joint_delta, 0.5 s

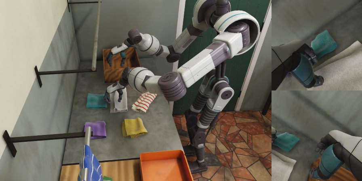R joints 29 20 -17 116 11 -88 23, 671 -180 1014, 13 -1 -99, 99 -1 13, 61, tips 21 17 153, 30 98 154, 6 98 155. L joints 78 32 -102 95 31 -63 86, 702 47 849, 0 1 -100, -100 -2 0, 50, tips 22 -23 153, 30 -93 154, 5 -93 155. Torso joints 567. Base. Camera 666 1351 1913, -7 -79 -60, -100 10 -1

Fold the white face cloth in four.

R503506508510508495496499t500500500i500499500m500499500 L494495492490490510509500t500500500i500500500m500500500 B500500500
